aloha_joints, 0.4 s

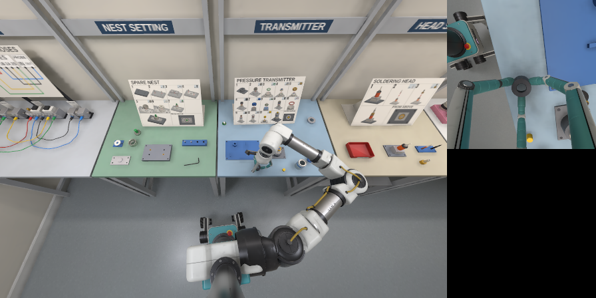R joints 82 65 -69 119 -91 100 -81, 426 -247 892, 0 0 -100, 68 -74 0, 31, tips 0 -22 198, 19 11 199, -18 11 199. Torso joints 272. Base. Camera 130 -16 1776, 44 -5 -90, -11 -99 0
[1.427, 1.143, -1.201, 2.073, -1.596, 1.747, -1.406, 0.18, 0.000, -0.022, 0.198, 0.019, 0.011, 0.199, -0.018, 0.011, 0.199, 0.272, 0.000, 0.000, 0.000]

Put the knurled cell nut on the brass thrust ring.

[1.500, 1.194, -1.140, 1.870, -1.555, 1.847, -2.178, 0.09, 0.000, -0.003, 0.192, -0.006, -0.004, 0.188, 0.007, -0.004, 0.189, 0.272, 0.000, 0.000, 0.000]
